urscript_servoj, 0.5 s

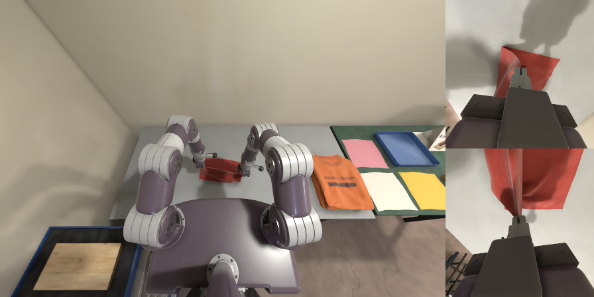R joints -9 53 52 68 2 6 -81, 392 -136 877, 0 0 -100, 100 -5 0, 4. L joints -9 62 31 77 0 10 96, 439 133 896, 1 0 -100, 100 -5 1, 2. Torso joints 925. Base. Head 0 57. Camera 13 0 1787, 54 0 -84, 0 -100 0
servoj([-0.1563, 0.9333, 0.9122, 1.1884, 0.0404, 0.1066, -1.4074]) # right
rq_move(245) # right
servoj([-0.1488, 1.0843, 0.5391, 1.3378, -0.0061, 0.1720, 1.6759]) # left
rq_move(250) # left
set_torso([0.925])
set_base([0.000, 0.000, 0.0000])
set_head([-0.0015, 1.0018])

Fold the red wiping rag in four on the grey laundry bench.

servoj([-0.1439, 1.1015, 0.8053, 1.0362, 0.0101, 0.2009, -1.3563]) # right
rq_move(241) # right
servoj([-0.1348, 1.5843, -0.1903, 1.4829, -0.0138, 0.2499, 1.6412]) # left
rq_move(255) # left
set_torso([0.920])
set_base([0.000, 0.000, 0.0001])
